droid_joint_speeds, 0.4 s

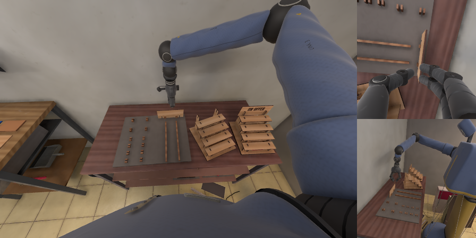R joints 102 18 -111 101 -71 5 168, 751 8 193, 5 0 -100, 100 7 5, 11, tips 0 -17 175, 15 17 177, -15 17 177. Torso joints 798. Camera 134 -8 787, 62 -3 -78, -5 -100 0

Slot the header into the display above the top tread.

[-0.17, -0.19, -0.01, -0.29, 0.05, -0.08, 0.03, 0.88, 0.000, 0.000, 0.000, 0.000, 0.000, 0.000, 0.000, 0.000, 0.000, 0.000]
